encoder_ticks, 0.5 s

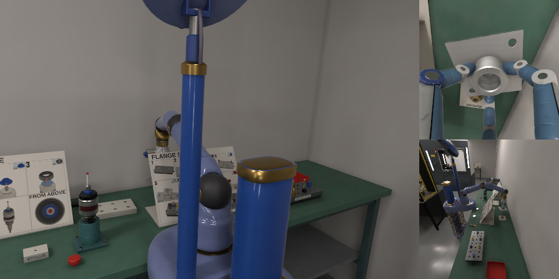R joints 5 59 -11 47 10 74 7, 681 -104 101, 1 0 -100, 93 -36 0, 44, tips 0 -30 146, 26 15 146, -25 15 146. Torso joints 586. Base. Camera -681 501 641, 82 -53 -23, -53 -85 5
2108,2722,1922,2587,2164,2887,2131,44,0,-30,146,26,15,146,-25,15,146,586,0,0,2048

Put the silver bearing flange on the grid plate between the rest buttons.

2107,2720,1922,2588,2164,2887,2131,29,0,1,130,-10,-7,121,12,-7,121,586,-26,-95,2048
